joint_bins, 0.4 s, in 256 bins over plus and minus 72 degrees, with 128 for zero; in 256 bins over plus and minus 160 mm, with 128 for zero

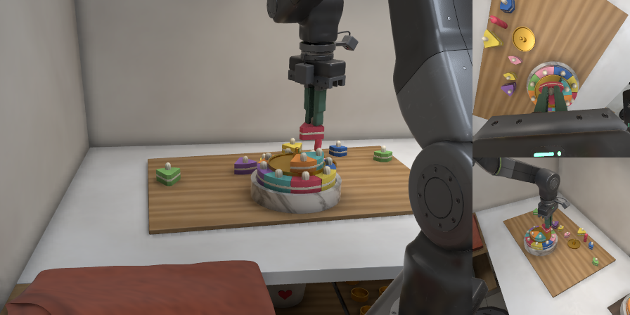R joints 34 37 80 0 63 71, 454 -343 164, 0 0 -100, -97 25 0, 11. Torso joints 445. Base. Camera -46 599 462, 56 -76 -34, -80 -59 0

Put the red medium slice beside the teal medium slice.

128 132 131 128 120 128 0 128 128 128 128
